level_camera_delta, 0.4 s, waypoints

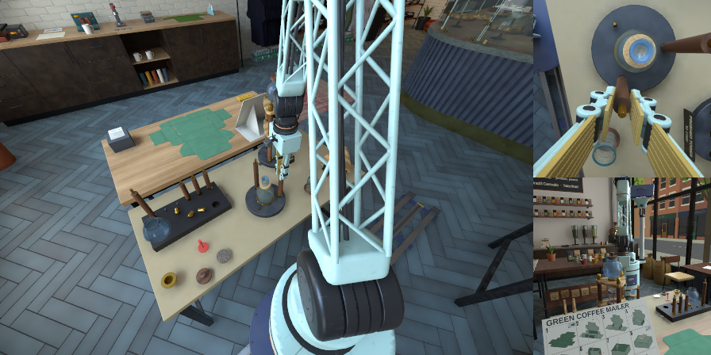R 68 656 609, 0 100 0, -38 0 93, 23. Base. Camera 1581, 0 75 66, 100 0 0

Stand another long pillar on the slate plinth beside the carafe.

R500500500500500500515 B500500500
